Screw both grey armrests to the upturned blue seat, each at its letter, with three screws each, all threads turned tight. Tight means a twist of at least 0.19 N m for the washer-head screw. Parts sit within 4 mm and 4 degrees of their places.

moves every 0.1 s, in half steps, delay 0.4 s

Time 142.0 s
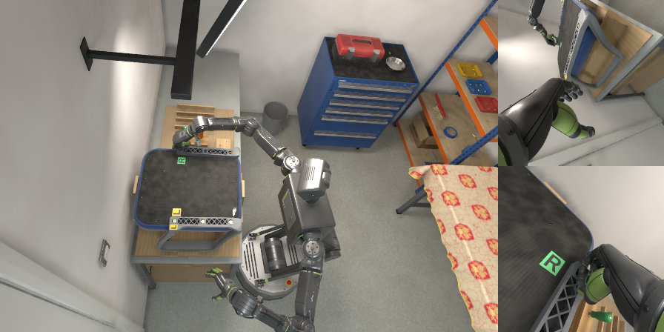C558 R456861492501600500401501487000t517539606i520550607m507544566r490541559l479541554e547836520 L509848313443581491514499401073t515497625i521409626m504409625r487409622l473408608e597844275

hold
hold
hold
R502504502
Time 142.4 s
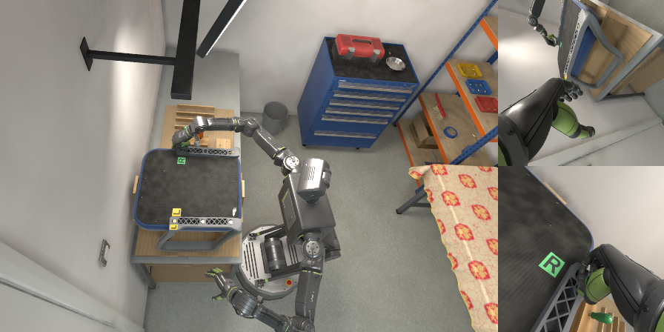C558 R456862491500600500401500487000t517539606i520549607m507544566r490541559l479541554e547836519 L509848313443581491514499401073t515497625i521409626m504409625r487409622l473408608e597844275

hold
R504504500
R506504499
R506504499
R506504497
R508504497
R508504497
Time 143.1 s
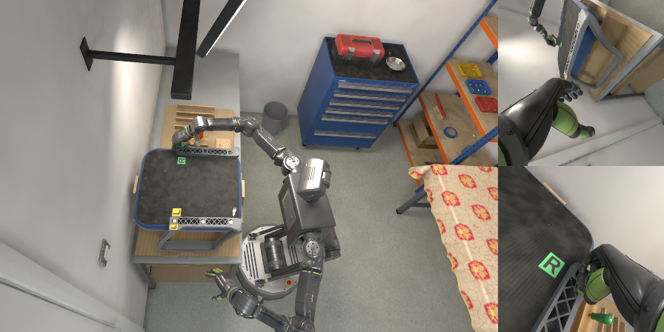C558 R455862491500600500401500487000t518539606i520550607m507544566r490541559l479541554e547836519 L509848313443581491514499401073t515497625i521409626m504409625r487409622l473408608e597844275

hold
hold
hold
hold
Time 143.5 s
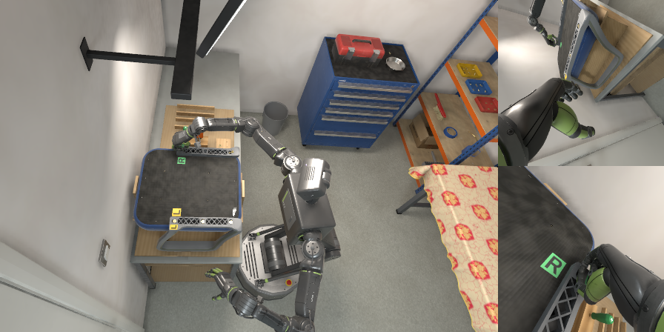C558 R456862490500600500401500487000t518539605i520550607m507544566r490541559l479541554e547836520 L509848313443581491514499401073t515497625i521409626m504409625r487409622l473408608e597844275

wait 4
R506504501
hold
R508504501
R510504501
hold
R508504501
hold
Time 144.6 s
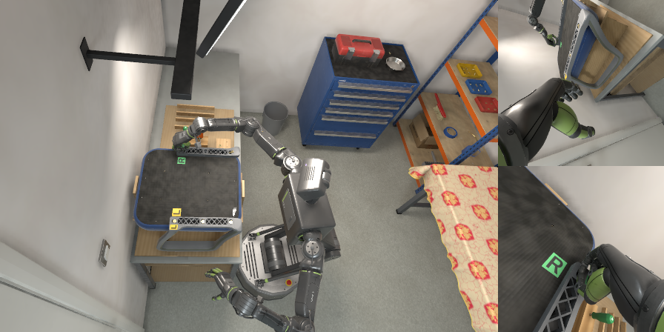C558 R456862490500600500401500487000t518539605i520550607m507544566r490541559l479541554e547836520 L509848313443581491514499401073t515497625i521409626m504409625r487409622l473408608e597844275

hold
hold
hold
hold
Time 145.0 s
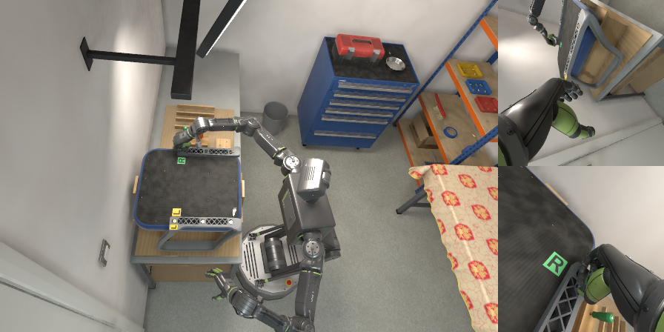C558 R457862490500600500401500487000t517539605i520550607m507544566r490541559l479541554e548836520 L509848313443581491514499401073t515497625i521409626m504409625r487409622l473408608e597844275

hold
R504494500
R506488501
R506468503t500499500i499501500m500500502r500500501l500500501
R511450511t500495502i499508500m499499505r500498503l500500502
R533456535t500492502i498513500m499499507r500497504l501497504
R557478563r500498504l501498504
R569494580500498500500r500500502
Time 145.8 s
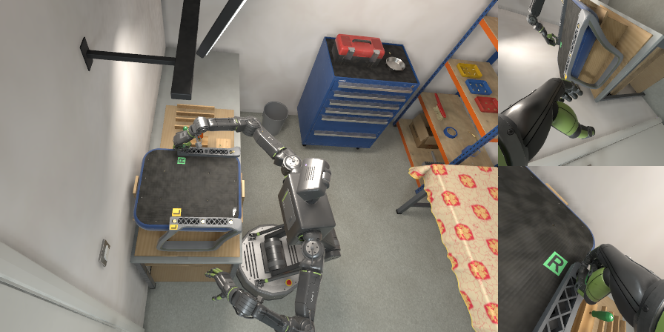C558 R458861490501600500401501487000t518539606i520550607m507544566r490541559l479541554e548836520 L509848313443581491514499401073t515497625i521409626m504409625r487409622l473408608e597844275

R571498585t500498499m500501502r500501501
R571500583r500501501l500500501
R571500581498498500500
R571502581r500501501l500501501
